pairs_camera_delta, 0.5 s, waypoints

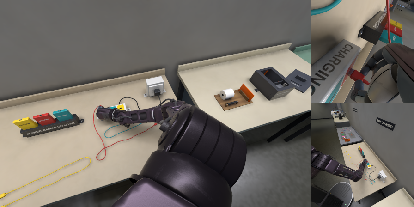R -284 29 811, -35 -46 82, -92 34 -21, 3, tips 15 28 91, 15 50 92, 5 38 52, -9 36 46, -19 36 43. Base. Head -61 53. Camera 718, 0 -60 -80

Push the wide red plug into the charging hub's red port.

position x=+3 y=+7 z=+9 rotation rx=-0.2 ry=+0.2 rz=-0.3 grip=-3 thumb thumb_x=+4 thumb_y=+27 thumb_z=-21 index index_x=+7 index_y=-26 index_z=-22 middle middle_x=+0 middle_y=+0 middle_z=+0 ring ring_x=+0 ring_y=-1 ring_z=+1 little little_x=+0 little_y=+0 little_z=+0 | base forward=+0 left=+0 turn_left=+0.0 | head pan=+0.1 tilt=+0.0
